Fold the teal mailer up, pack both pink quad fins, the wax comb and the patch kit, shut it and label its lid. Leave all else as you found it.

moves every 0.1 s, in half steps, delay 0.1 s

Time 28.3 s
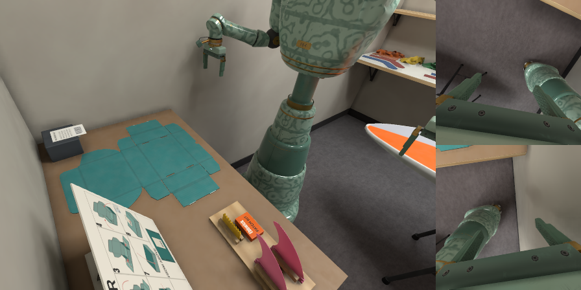C539 R503608535499600500432499573110e574564545 L657599366501600500432501573110e705528418

hold
R497498482 L467492511499498502500
R492494451 L417482529495494506500
R488490431e480500480 L388478538493492508500e468522483
R488490429e475500483 L379476539493492508500e455532482
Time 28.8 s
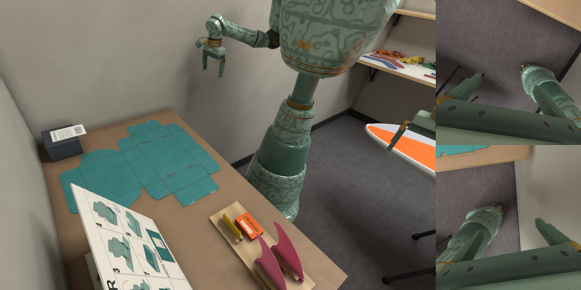C539 R502607528499600500432499573110e573564542 L645596370498600497430501571110e703529416

R488492431e477500472 L378474540492492509500e445538481
R489490430e475500471 L380474541492492509500e436542482
R491490428e473498474 L380474541493492508500e424544484
R489490430e475494468 L380474541495492509500e414546489
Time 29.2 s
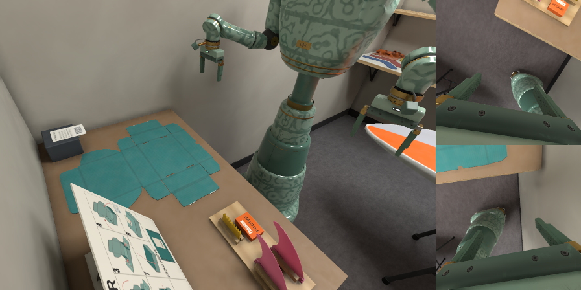C539 R500605512499600500432499573110e567564537 L619591378493599491425501566110e691537412

R488490431e477492459 L380474541494494510500e409544495
R489490430e477492456 L382476541494494510500e402540500
R489490430e473492464 L382476541494492510500e397536506
R489490430e468490473 L382474541495492509500e393528511
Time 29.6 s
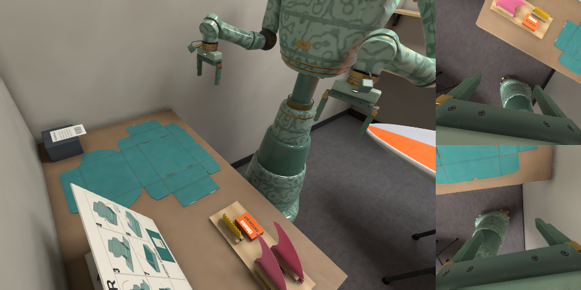C539 R497603496500600500432500573110e562563528 L592586387488598486422499562110e670547410

R489490430e470488471 L381474543495492509500e389520515
R489490430502500501500e474484459 L381474543492492509500e389514521
R489490433e480482453 L387476542494494510500e397506525
R491490437e483482456 L394476538495494509500
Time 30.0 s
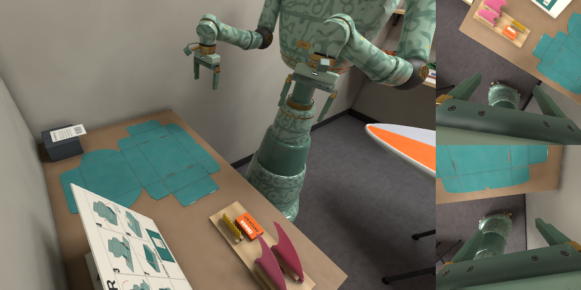C539 R495601480499600501432499573110e555560520 L565581395483596480418498557110e645552413

R495492451 L423482528496496507500
R497496476 L461490514
R499498492 L488498505
L499500502
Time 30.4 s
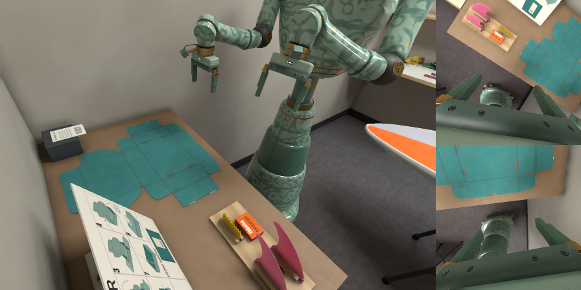C539 R494600472499600501432499573110e552557513 L551578400480595477417496555110e629551417

L502500501
hold
hold
R502500501499498502500
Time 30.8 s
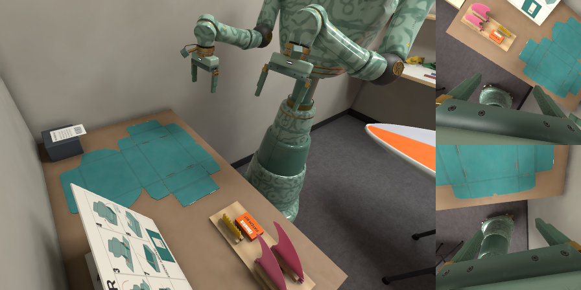C539 R494600472499600501432499573110e552557513 L551578400480595477417495555110e629551417

R498500506502496504500
R490502512508494507500
R479506519511490512500
R469508526515484516500
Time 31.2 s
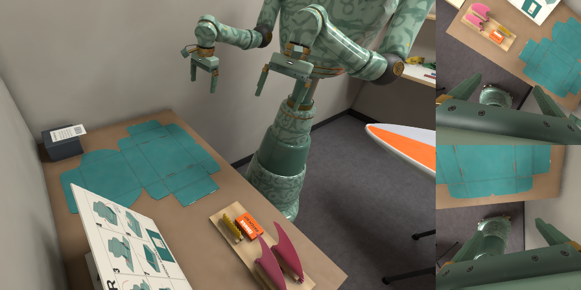C539 R492601473495600504429494570110e552557513 L551578400480595477417495555110e629551417

R463508534520478520500e500502506
R455506537524474524500e505502504
R446502541529468528500e502504507
R439494543535462530500e500504513
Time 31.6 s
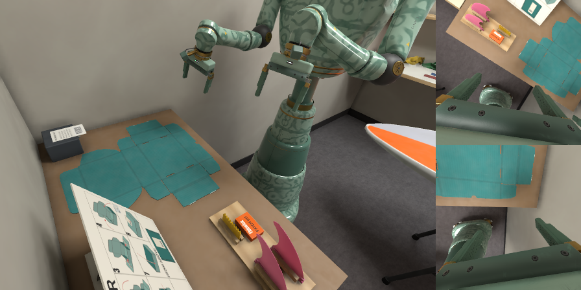C539 R483603481477596517421471554110e552557515 L551578400480595477417495555110e629551417

R434488543541458532500e500504516
R429480539546452535500e501506517
R429470531554446536500e501508517
R428460519559442535500e501506517
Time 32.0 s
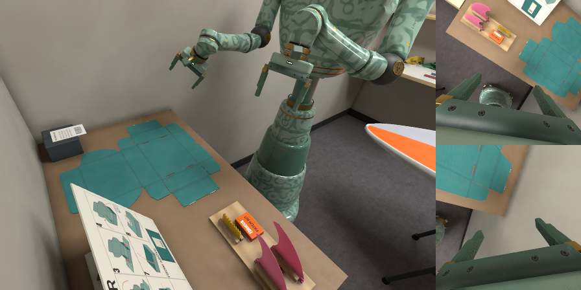C539 R467599489446577533421440511110e552558518 L551578400480595477417495555110e629551417

R431454504565438535500e501506520
R438450483572432536500e502508523
R448448463579428534500e500508524
R462452440585424534500e500506524
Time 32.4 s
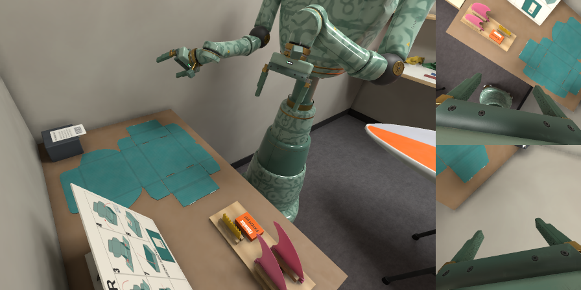C539 R453589488413541528450435443110e552560522 L551578400480595477417495555110e629551417

R480462419586424532500e500506524
R498476401589422532500e499506523
R516488387590420533500e497504521
R531496381586422535500e493502518
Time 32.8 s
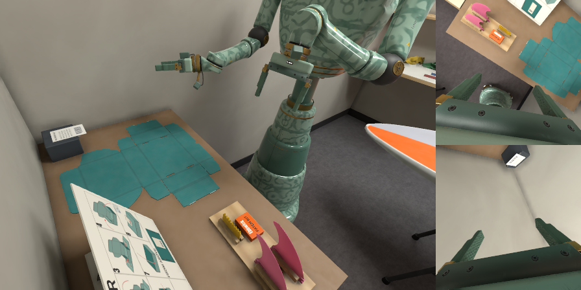C539 R450582469401510489510485402110e551561526 L551578400480595477417495555110e629551417

R544500379583422535500e490500512
R551502383579426537500e486498507
R554498391571428540500e482496500
R554492401564430539500
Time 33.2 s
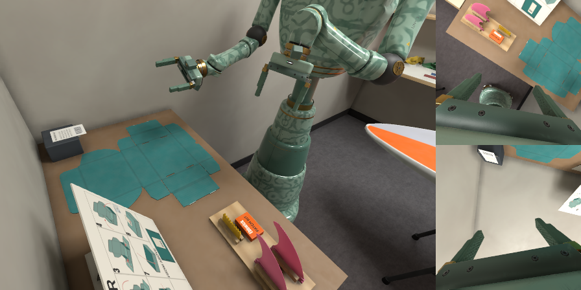C539 R459582443420506441554551433110e550561528 L551578400480595477417495555110e629551417

R553488414561434540500e475492492
R553482427557436544500e476490488
R551484441554438544500e475488486
R548486457551440544500e473488485
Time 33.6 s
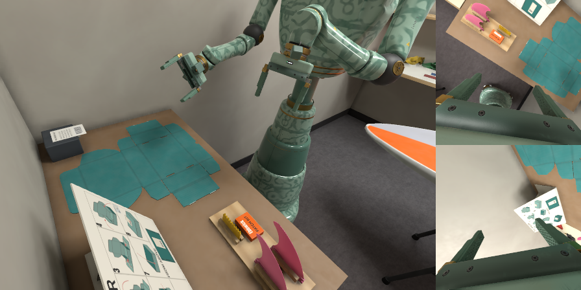C539 R471579425453519414549587492110e545559526 L551578400480595477417495555110e629551417

R542494473550442543500e473488485
R537498487549444545500e475486483
R530502502549446545500e476484485
R522504514548448542500e478484483
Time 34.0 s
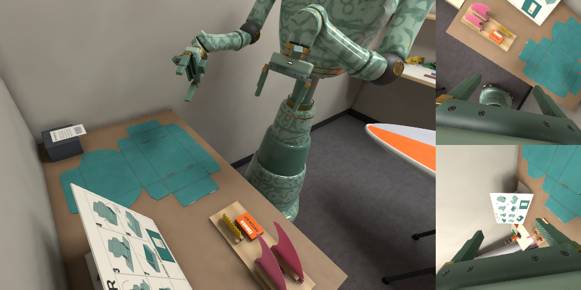C539 R480579420480542411510591540110e540557522 L551578400480595477417495555110e629551417

R513508525545452539500e478486483
R507506532544454538500e479486485
R501502538544458535500e481486486
R495500543542462531500e482486484
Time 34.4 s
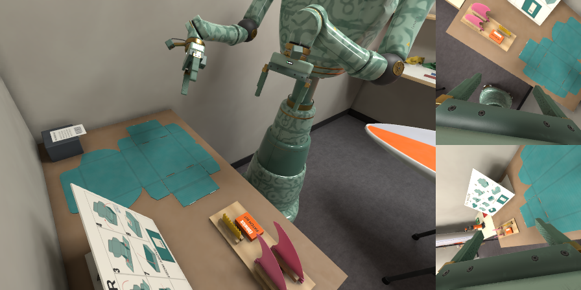C539 R483581426493566426465568564110e536554519 L551578400480595477417495555110e629551417

R489498546539464528500e483486486
R486496546537466524500e485486487
R484494547536470523500e486488488
R485492545533474520500e488490490
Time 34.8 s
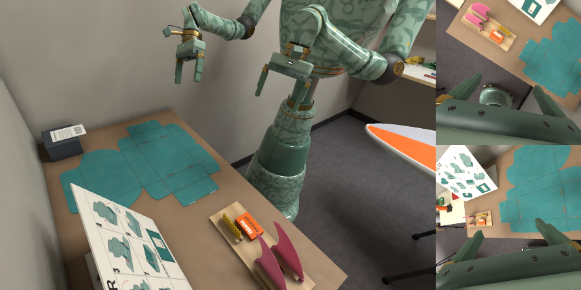C539 R480581436494584446435538566110e532551516 L551578400480595477417495555110e629551417

R483488541528476516500e489490491
R484488537525480514500e491490492
R487490534521484513500e494492492
R489490528518488510500e495494493
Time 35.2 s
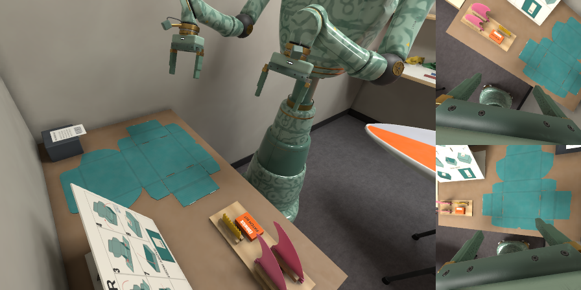C539 R476579445490592463421515559110e530549515 L551578400480595477417495555110e629551417

R492492522513490506500e494494495
R493494515509492505500
R496496507506496502500
hold
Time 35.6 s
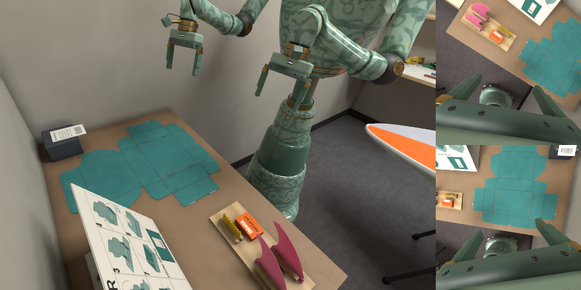C539 R474578449487595471416506554110e529548514 L551578400480595477417495555110e629551417

R502498501
hold
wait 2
B501500499
B504501497
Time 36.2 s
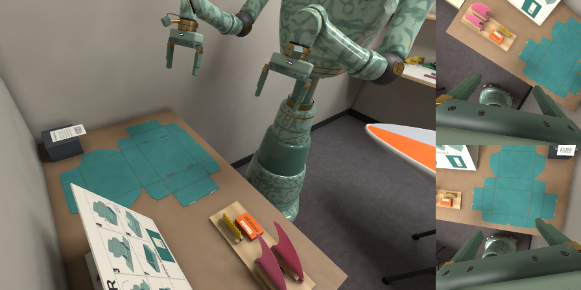C539 R474578449488595471416506554110e529548514 L551578400480595477417495555110e629551417

B507501495
B509501493
B512502490
B515503488
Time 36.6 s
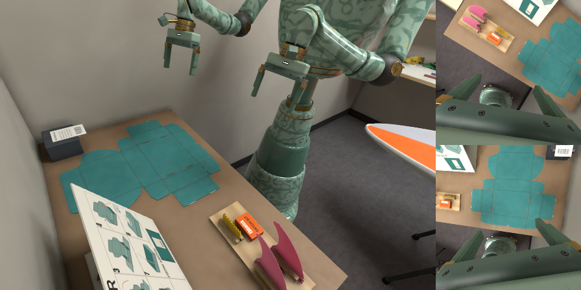C539 R471578449487595472417506556110e528548513 L547578399479595478418495557110e626551414

B517503487
B519503485
B522503483
B523503482
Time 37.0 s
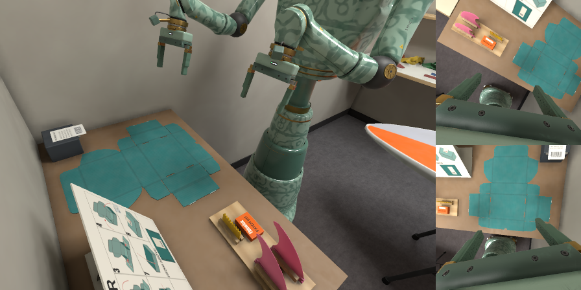C539 R464577449486595472420505560110e523548511 L538578395478595479420495560110e618551408

B524504481
B526504480
B527504479
B528504479
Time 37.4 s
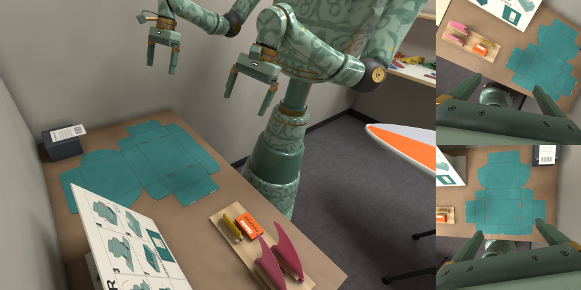C539 R454577450484595473424506564110e517548507 L524578391477595480424495565110e605551399

B528504478
B529504478
B529504478
B528504478
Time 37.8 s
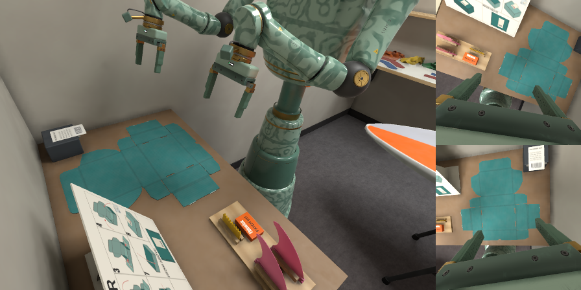C539 R442578451482595474428506569110e509548504 L508578388476595481429495570110e590551390

B526504479
B526504480
L503498503499498502500 B525504481
B523504482
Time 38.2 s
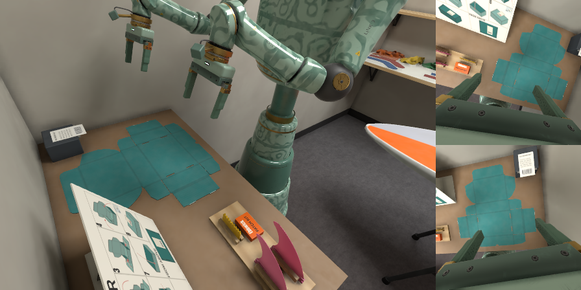C539 R432578453481595475433506574110e502548501 L494578385474595483433495574110e575551382

L500500500500500500500 B521503483
B520503485
R502498501 B517503487
B515502488
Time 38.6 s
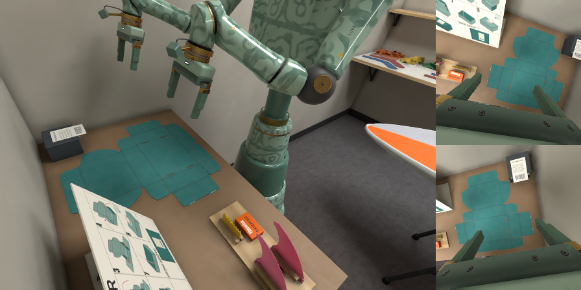C539 R424578454480595476436506577110e496548499 L482578384474595484437495577110e563551377

B512501490
B510501493
B507501495
B504501497
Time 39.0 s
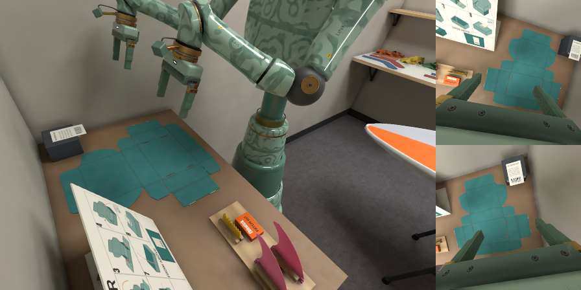C539 R419578456479595477439506579110e492547499 L475578384473595485439495579110e555551374

hold
hold
hold
hold
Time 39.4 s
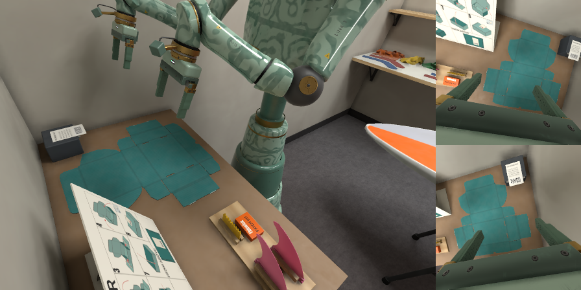C539 R419577456479595477439506579110e492547498 L475578384473595485439495579110e554551374

hold
hold
hold
hold
R500504500 L500504500
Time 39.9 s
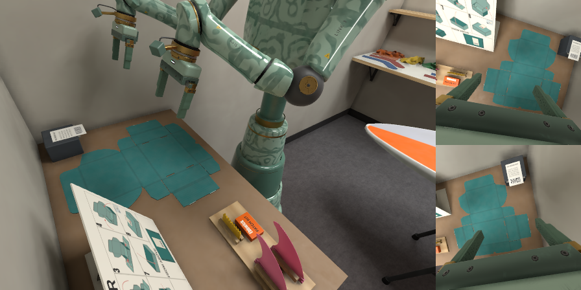C539 R419578456479595477439506579110e492547498 L475578384473595485439495579110e554551374

R500514500e501514498 L500514500e501518511
R502526501e501530496 L502526501e501538517
R502536501e501540496 L502536501e500548518
R500544500e501542498 L500544500e503550518
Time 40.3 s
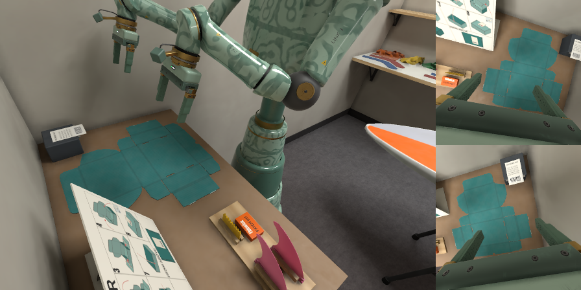C539 R419582456479595477439506579110e492551498 L475583384473595485439495579110e554555376

R501550498e503544500 L500550500e504550517
R501546498e501544498 L500544500e501548514
R500538500e500542497 L503538500e500546513
R500538500e500542497 L502538501e501546514
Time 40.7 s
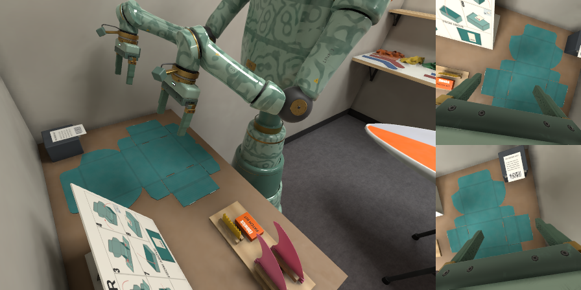C539 R419593455479595477439506579110e492560498 L475593384473595485439495579110e555566379

R502540501e500542497 L500540500e500546516
R502538501e500542497 L500538500e498546514
R500538500e498542496 L500538500e498546514
R500540500e498542496 L501540498e498548517
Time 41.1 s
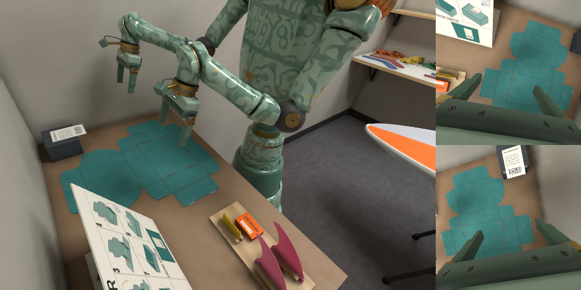C539 R419602456479595477439506579110e492570497 L475602384473595485439495579110e555576382

R500538500e500544497 L503540500e500548518
R502540501e500544497 L502540501e499548520
R502540501e501544496 L500540500e497548521
R502538501e500544494 L500538500e496548526
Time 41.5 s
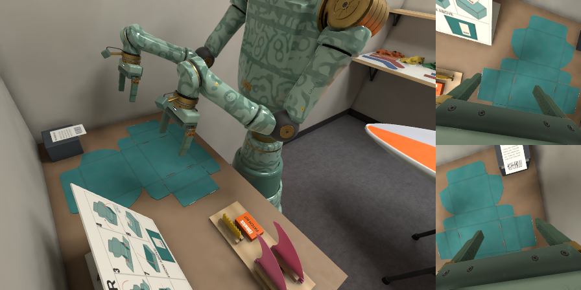C539 R419611456479595477439506579110e492580497 L475611384473595485439495579110e555587386

R501538498e500544494 L500538500e497548531
R501538498e499544492 L502536501e496548536
R500530500e499542489 L502528501e492546543
R500516500e499532489 L501518498e491534550
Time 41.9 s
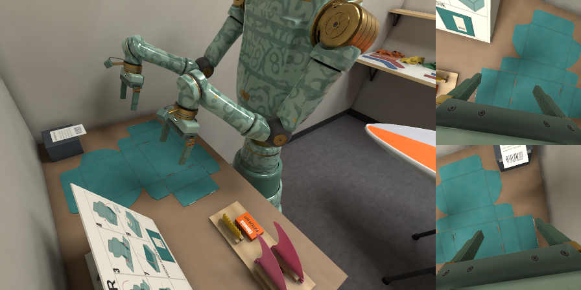C539 R419620456479595477439506579110e492592495 L475620384473595485439495579110e554600395

Re499512492 L501506498e493512542
Le497500521
hold
hold
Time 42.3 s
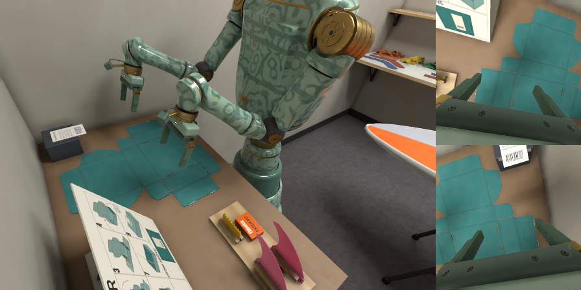C539 R419620456479595477439505579110e492594493 L475621384473595485439495579110e553602401

hold
R492540485500500500460 L484538494500498500460
R484578470 L471576488
R478592468 L465590483
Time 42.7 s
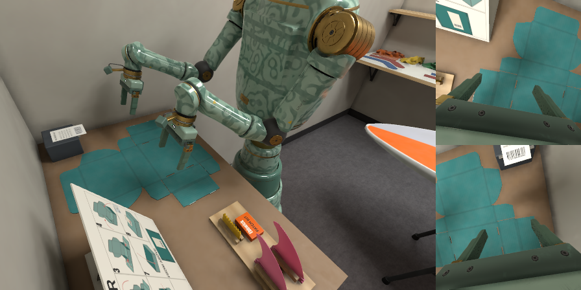C539 R418626453479595477439506579078e492594494 L473627383473595485439496579093e553602399

R478588468 L465588483
R481586470 L468584483
R483576474500498503500 L471572485
R489548482 L481548491
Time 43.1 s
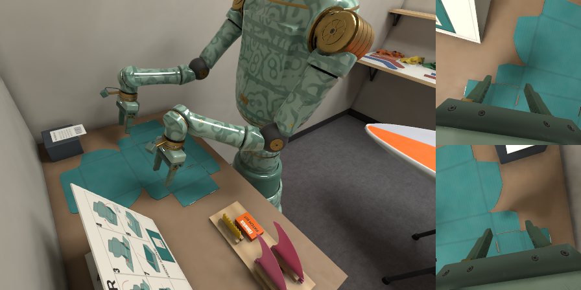C539 R413646446479595477439506579070e488591494 L465646379474595484438496579070e552601390

R495520493 L493522496
R500506497 L498504499
hold
L500500500
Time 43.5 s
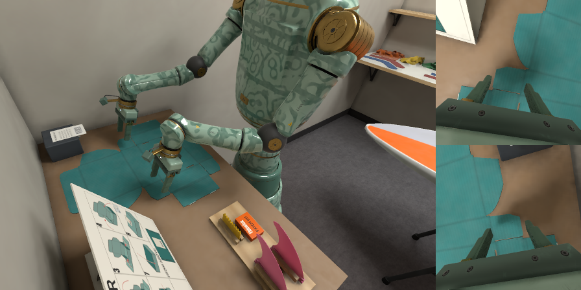C539 R412651444479595477438505578070e485588492 L464651378473595484438495579070e550600388

hold
R502502501 L500504500
R503520503 L503524497
R506538505500502500500 L504542495
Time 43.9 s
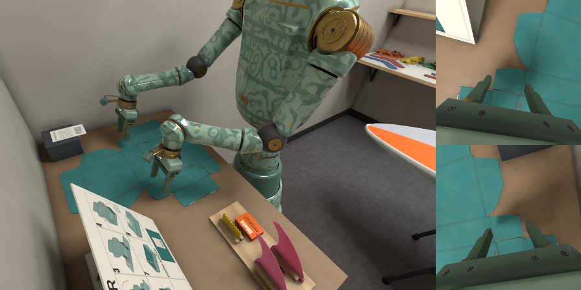C539 R412651444479595477438505578070e485588492 L463652378473595485438495579070e550600388

R505536504 L504540495
R502526501 L503528497
R500516500 L500518500
R501510498 L499510502
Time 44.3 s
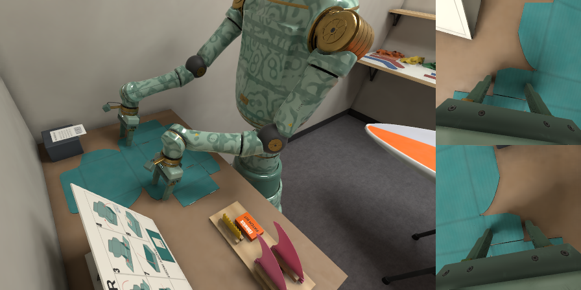C539 R412659445479595477439505579070e485587492 L464660377473595485438495579070e550599387

hold
hold
R505504497 L498504506
R509502492 L495502509
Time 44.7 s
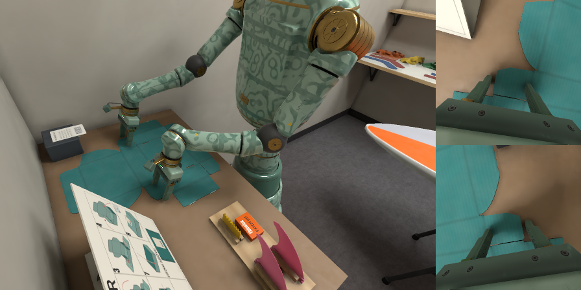C539 R412659444478595478439504579070e484587491 L464660377473595484438496579070e550599387

R512502489 L492502512e495496496
R509502489 L491500513
R505500494 L494498510
R503494497 L495492506
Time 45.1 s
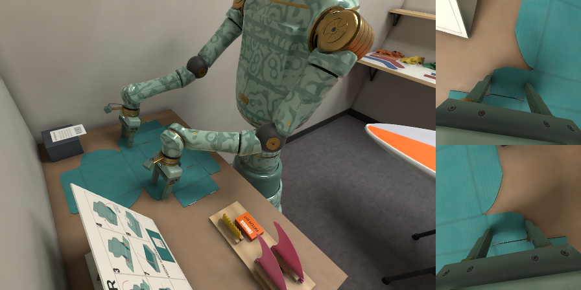C539 R414659443478595478439505579071e486588491 L463660378474595484438497578071e549599387

R504482495 L495480506
R507472492 L496470507
R508464488 L495464512
R510460485 L490460515
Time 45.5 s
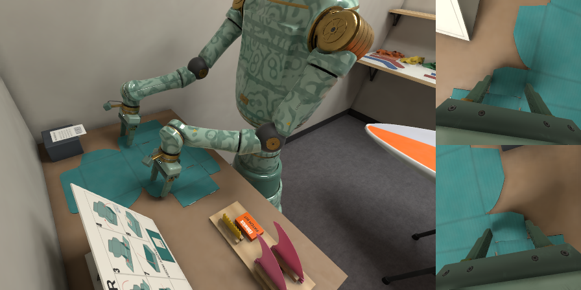C539 R414655443478595478439504579071e487589491 L463656379474595484438496579071e549599387

R514462481 L486460519
R513468482 L486464519
R500486497 L499482504
R486506517 L514506483
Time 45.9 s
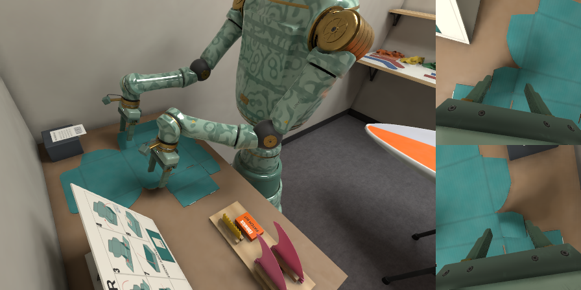C539 R416647440478595478439504579071e489590490 L461648382473595484438496579070e547598390

R482528524 L518530476
R489544519 L513544482
R495542512 L508544491
R497532503 L501534498
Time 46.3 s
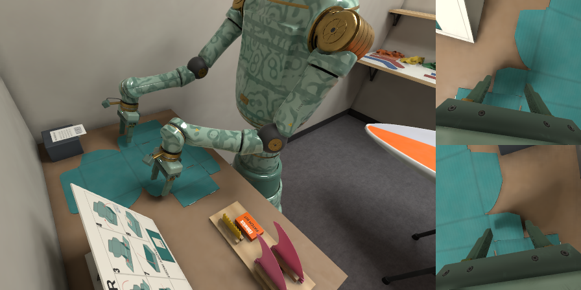C539 R413655444479595477439505579070e486589492 L464655377473595485438495579070e550599387

R500518500 L500520500
R503506500 L502506501
R503502500 L502500501
hold
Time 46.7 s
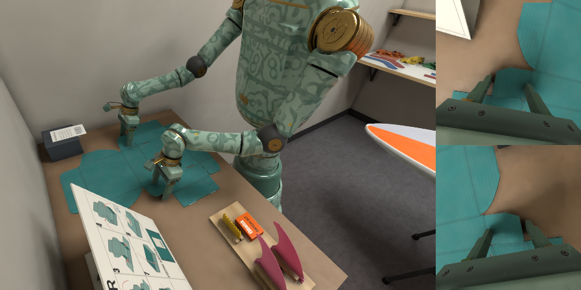C539 R413658444479595477439505579070e485588491 L464659377473595485438495579070e550599387

hold
R505500494 L496500505
R510502488 L493500508
R510502488 L495500509
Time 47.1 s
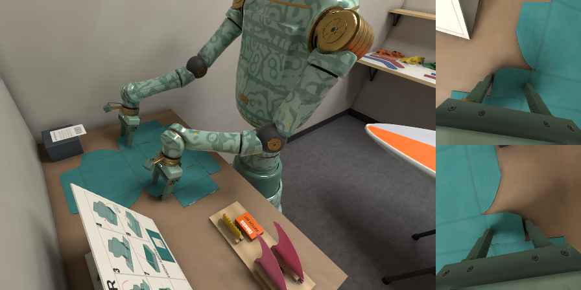C539 R414658443479595477439505579070e486588491 L463659378473595485438495579070e550599387

R508498491498500499500 L495498509502500501500
R508482491492498493500 L494482510508500507500
R510466485485500487500 L490464515518500513500
R514460481476500482500 L487460518524500518500e520506486
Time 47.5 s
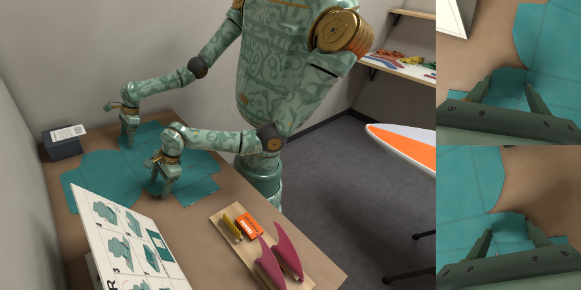C539 R415655442482595473439511579072e486588491 L462655379469595490438488578072e551600387

R517460478471500478500 L485460521529500522500
R519462474468498475500 L483460522530500523500
R518458473469498478500 L483458525529502522500
R523460470476500482500 L479460530524502518500
